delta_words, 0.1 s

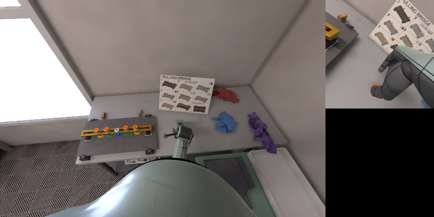R 91 859 441, -1 100 0, 0 0 100, 29, tips 19 23 148, 20 90 150, 8 52 89, -14 49 79. Base. Head 10 53. Camera 948, 0 80 61, 100 0 0

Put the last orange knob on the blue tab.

R right 25 down 9 near 1 ccw 4t500500500i500500500m500500499r500500500 B500500500 E499500
